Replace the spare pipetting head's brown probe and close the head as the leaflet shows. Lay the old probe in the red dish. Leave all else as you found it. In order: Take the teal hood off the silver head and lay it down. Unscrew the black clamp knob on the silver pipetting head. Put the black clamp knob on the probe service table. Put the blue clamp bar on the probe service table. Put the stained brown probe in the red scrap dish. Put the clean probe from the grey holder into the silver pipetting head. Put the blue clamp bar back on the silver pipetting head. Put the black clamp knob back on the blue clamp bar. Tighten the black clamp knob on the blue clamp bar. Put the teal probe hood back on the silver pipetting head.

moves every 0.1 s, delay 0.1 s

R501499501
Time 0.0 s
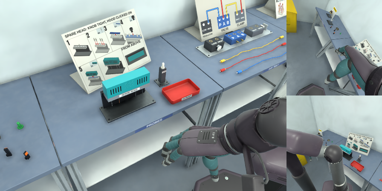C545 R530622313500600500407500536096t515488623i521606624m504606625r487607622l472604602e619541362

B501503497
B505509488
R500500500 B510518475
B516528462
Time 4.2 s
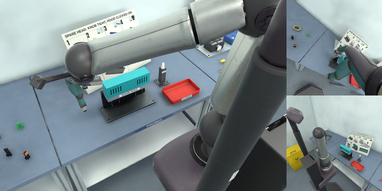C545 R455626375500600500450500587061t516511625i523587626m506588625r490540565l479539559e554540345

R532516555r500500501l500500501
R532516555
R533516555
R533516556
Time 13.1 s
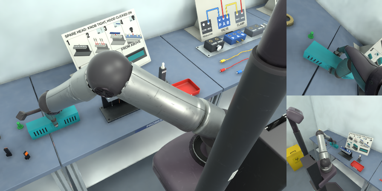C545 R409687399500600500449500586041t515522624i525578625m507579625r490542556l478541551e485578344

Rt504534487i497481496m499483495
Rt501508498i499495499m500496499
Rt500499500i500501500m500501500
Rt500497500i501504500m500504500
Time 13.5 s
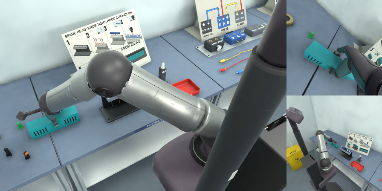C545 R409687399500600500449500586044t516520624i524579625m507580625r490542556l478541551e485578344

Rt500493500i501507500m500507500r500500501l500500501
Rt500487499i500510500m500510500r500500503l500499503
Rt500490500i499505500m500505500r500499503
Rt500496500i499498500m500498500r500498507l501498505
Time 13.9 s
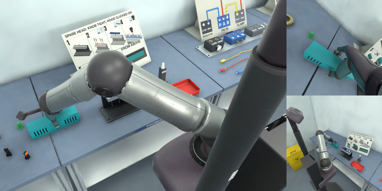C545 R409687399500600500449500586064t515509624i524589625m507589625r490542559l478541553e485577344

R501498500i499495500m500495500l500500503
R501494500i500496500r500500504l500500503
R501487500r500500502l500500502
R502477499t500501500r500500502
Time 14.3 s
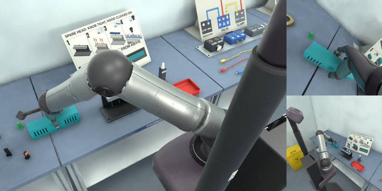C545 R409686399500600500449500586059t515510624i524584625m507584625r490541564l478540557e486577344

R504467500500502500500
R509458502500506500500l501500501
R515452505500511500500
R522447508500517500500
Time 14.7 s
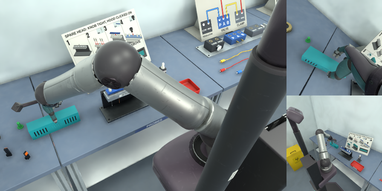C545 R411673400500600500455500589058t515510624i524584625m507584625r490540566l479540559e491569344

R528444511500522500500l500499501
R533444513500526500500
R537448514500531500500
R543459517500540500500
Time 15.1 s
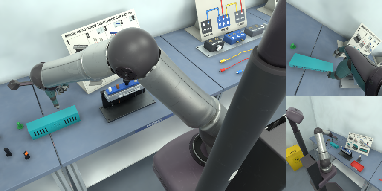C545 R422655404499600500482500598058t515510624i524584625m507584625r490540566l479539559e500561341

R550471520500549499500
R556483523500558499500
R561491524500564499500
R564496525500568499500
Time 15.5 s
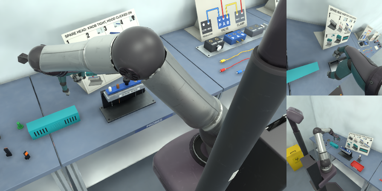C545 R439647411499600500544501590058t515510624i524584625m507584625r490540566l479539560e499562340

R565497526500569499500
R565498526500569499500
R565497526499569499500
R565498525499569500500
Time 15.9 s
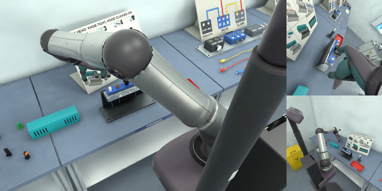C545 R461646420499600500596501529058t515510624i524584625m507584625r490540566l479539560e494567348

R563499525499568500500
R557502522500567499500
R547506518499564499500
R531513512499558499500
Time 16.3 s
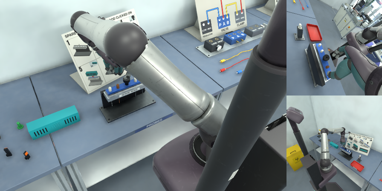C545 R480647428500600500588501452058t515510624i524584625m507584625r490540566l479539560e493571363

R518517507499548500500
R508520503500533500500
R504519500500519500500
R502515499
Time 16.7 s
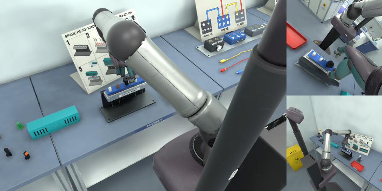C545 R484653430500600500557500418058t515510624i524584625m507584625r490540566l479539560e492575371

R502510500500503501500
R502505500
hold
R501500499500500500500
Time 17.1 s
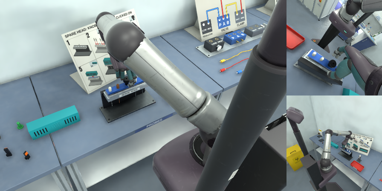C545 R485656430500600500555500416058t515510624i524584625m507584625r490540566l479539560e492576372

hold
hold
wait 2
Rt500505500i500495500m500495500
hold
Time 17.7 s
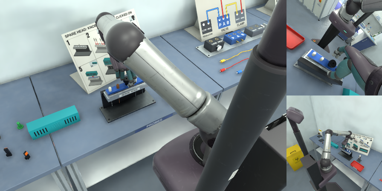C545 R484656430500600500555500416058t515510624i524583625m507584625r490540566l479539560e491576372

Rt500505500i500495500m500495500
Rt500504500i500495500m500495500
Rt499504500i500495500m500495500
Rt499504500i500495500m500495500
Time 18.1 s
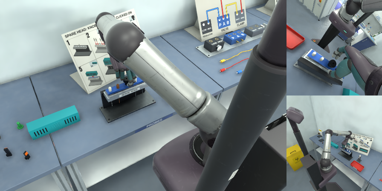C545 R484656430500600500555500416045t516516624i524576625m507577625r490540566l479539560e491576372

Rt500504500i500495500m500495500
Rt500504500i500495500m500495500
Rt500504500i500495500m500495500
Rt500504500i500495500m500495500
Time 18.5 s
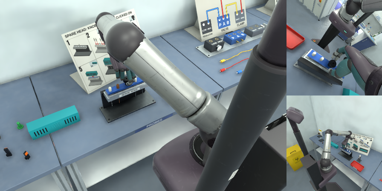C545 R484656430500600500555500416034t515521624i524570625m507570625r490540566l479539560e491576372

Rt500504500i500495500m500495500
Rt500504500i500495500m500495500
Rt500504500i500495500m500495500
Rt500499500i499500500m500495500
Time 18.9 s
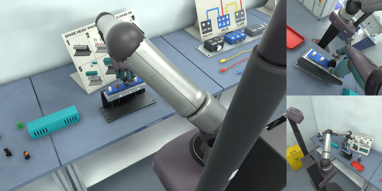C545 R484656430500600500555500416024t515525624i524564626m507564626r490540566l479539560e491576372

Rt500506499i499497499m500497499
Rt501516496i499493498m499494497r500500497l501501498
Rt502520495i499491497m499493496
Ri499490497m499491496r500500497l501500497
R502499500500499500500r500500497l500500497
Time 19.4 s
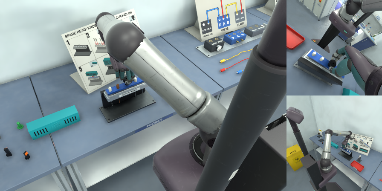C545 R484656430500600500555500416021t514527624i524564625m506563625r490540563l479539557e491576372

R502499500500495500500r500500497
R502500500500488500500m500492497r500500497l500500498
R501500500500474500500r500500497l501501498
R502500501500459500500
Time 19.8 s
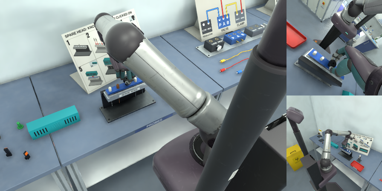C545 R484656430500600500566500424021t515527624i524563625m506563625r490540560l479540554e491576371

R502500501500445500500t501518495r500501497l500501498
R501500501500436500500l500500498
R501499501500431500500t502521493i498489496m500490496l500501498
R501499500501430500500t503523492i498487496m500489495r499501499l500501499
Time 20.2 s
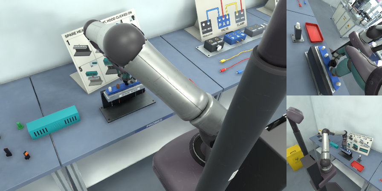C545 R485656430499600500599500485021t514527624i524563625m506563625r490541557l479541552e493569359

R501499500501429500500t503525492m500488495
R501499500501429500500i498487496r499502499
R501499501501429500500
R500499500501430500500
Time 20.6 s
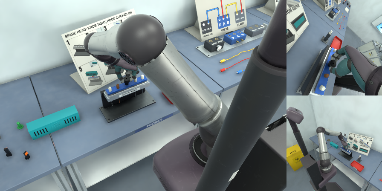C545 R485656430500600499577501564020t514527624i524562625m507562625r490543556l478542551e505557347

R500500500501430500500
R500500499501432500500
R500500499501440500500
R500500499500449501500
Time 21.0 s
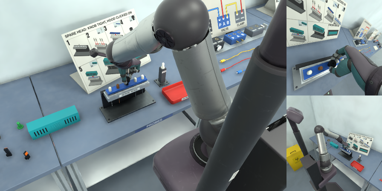C545 R485656430500600500507500600020t515527624i524563625m507562625r490543556l478542551e523547347

R500500499500456501500
R500500499500464501500
R501500499501472501500
R501500499500478500500
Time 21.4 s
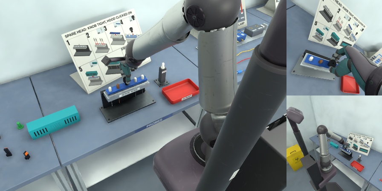C545 R485656430500600500462500592020t515527624i524563625m507562625r490543556l478542551e536543354

R501500499500481500500e520498517
R501500499500482500500
R501500498500481501500
R501500498500481501500e526501523
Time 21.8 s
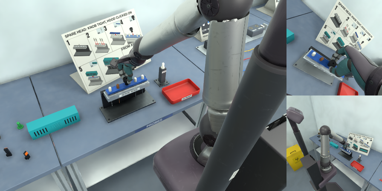C545 R484656430500600500442500581020t515527624i524563625m507562625r490543556l478542551e543543360

R501500499500480500500
R501500499499479500500e527504526
R501500498499478500500
R501500498499477501500e527507526
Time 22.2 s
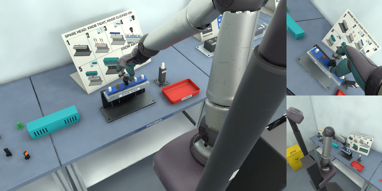C545 R484656430501600500424500565020t515527624i524563625m507562625r490543556l478542551e552543368

R501500498499476501500
R501500498499476501500
R501500498499468501500
R501500498499453500500e533523547
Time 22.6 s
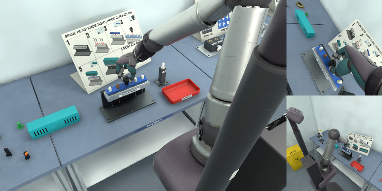C545 R484656430500600500408500539020t515528624i524564625m507562625r490543556l478542551e561547377

R501500499499440500500
R501500499499432501500
R502500499499430501500
R502500499500430501500
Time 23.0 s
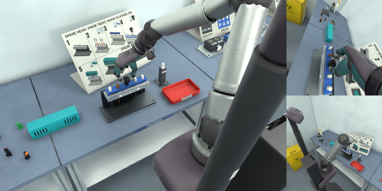C545 R484656430500600500406500466020t515527624i524563625m507562625r490543556l478542551e570559397

R502500499500430500500
R502500499500430500500
R502500499499430499500t502521493i498488496m499491496
R502500500500430499500t501518495i499489497m499492497
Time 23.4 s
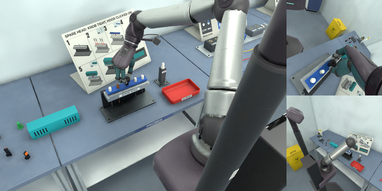C545 R484656430499600501463500407020t515527624i524564625m506562625r490543556l478542551e562573413

R502500500500430499500t502521493i498488496m499491496
R502500500500430499500t502523492i498487496m500489496
R502500500500431499500t502524491i498486495m500489495
R502500500500434499500
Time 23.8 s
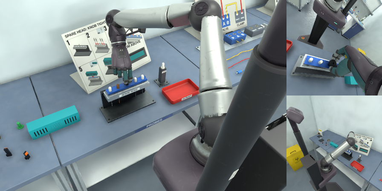C545 R484656430499600500544500410020t515528624i524564625m506563625r490543556l478542551e546581418

R502500500501443499500t502524492
R501499500501457499500
R501499500501473499500
R501499500500486500500
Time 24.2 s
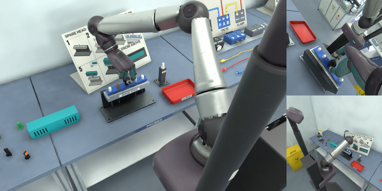C545 R484656430500600500585500448020t514528624i524563625m506563625r490543556l478542551e540581417

hold
hold
hold
R501500500501509501500t503519495i498490497m500491497
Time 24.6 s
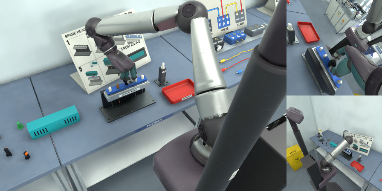C545 R484656430500600499588500453020t514528624i524563625m506563625r490543556l478542551e539581417

R502499500502520501500t501506499i499497499m500497499
R502499500503537503500t500499500i500501500m500501500
R502499500504552504500t501497500i500503500m500503500
R501499499505564504500t501495500i500505500m500504500
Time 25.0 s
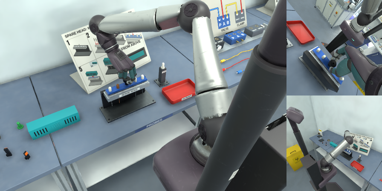C545 R485656430498600503566503425025t513525624i524565625m506566626r490543556l478542551e543580417

R501498498506571503500t501492500i500510500m500509500r500500503l500499502
R500497498506574502500t501496500i500507500m500509499r500499504l501498505
R500497498506575501500m500506499r500498507l500499504
R499497498505576500500m500501500
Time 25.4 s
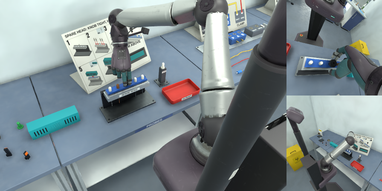C545 R485655430502599512490512401039t515520624i524573625m506575625r490541560l479540555e555572412

R499498499504576499500m500498500r500500503l500500502
R499498500502576500500r500500502
R499499500501575500500m500499500r500500502
R500499501500575501500l500500502
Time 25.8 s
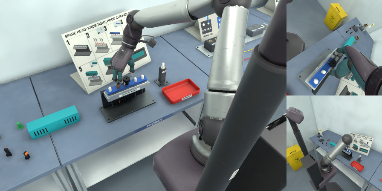C545 R484655430514599509418516445038t515520624i524573625m506573625r490541564l478540557e562559399

R500499501500575501500r500500502
R501498502501573501500r500499501
R501498501501570501500l501500501
R501498501501563502500
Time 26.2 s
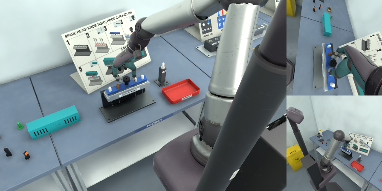C545 R485655430517598495405517525038t515520624i524573625m506573625r490540566l478540559e556548381

R501497501501556502500l501499501
R501497502501551502500
R501497501501548501500
R501497501501548501500
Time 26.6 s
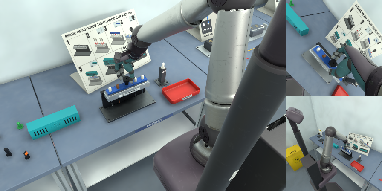C545 R484655430511599487437517576038t515520624i524573625m506573625r490540566l479539560e545544367

R502497500501548501500
R502498501501550501500
R503498501501555501500
R503498501501561500500
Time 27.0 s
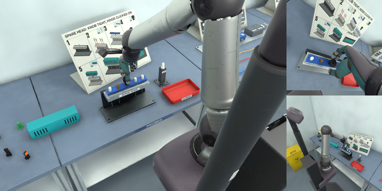C545 R485655430502599483489517598038t515520624i524573625m506573625r490540566l479539560e536544360

R503498500501567500500e466510499
R502498500501572500500
R502499499502574500500
R502500498502575499500
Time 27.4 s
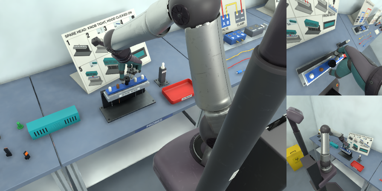C545 R485655430490599488563516576038t515520624i524573625m506573625r490540566l479539560e524548361

R502500497501575498500
R501501497501575498500
R501501498500575498500
R500501498499574497500
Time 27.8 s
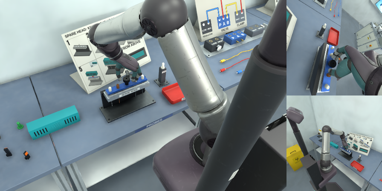C545 R485655430487599500599513500038t515520624i524573625m506573625r490540566l479539560e510557366

R500500499498572498500
R500500499498568498500
R501500499498555499500
R501500499499540499500e493512512
